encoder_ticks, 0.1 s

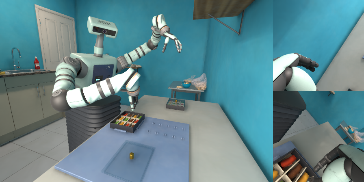R joints 63 47 -33 97 136 -108 -20, 486 -120 75, -2 4 -100, -33 94 4, 7, tips 12 25 104, 13 53 106, 5 37 62. L joints 130 67 -76 92 125 -107 89, 562 160 378, 0 0 -100, -100 0 0, 81, tips 13 10 103, 18 -89 104, 3 -90 105. Torso joints 162. Camera 868 -657 329, -55 80 -24, 82 57 2
2763,2587,1677,3152,3596,814,1818,7,12,25,104,13,53,106,5,37,62,3525,2807,1189,3098,3466,829,3062,81,13,10,103,18,-89,104,3,-90,105,162

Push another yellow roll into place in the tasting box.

2765,2571,1673,3138,3577,820,1811,7,12,25,105,13,53,106,5,37,62,3525,2808,1189,3098,3467,829,3062,81,13,10,103,18,-89,104,3,-90,105,162
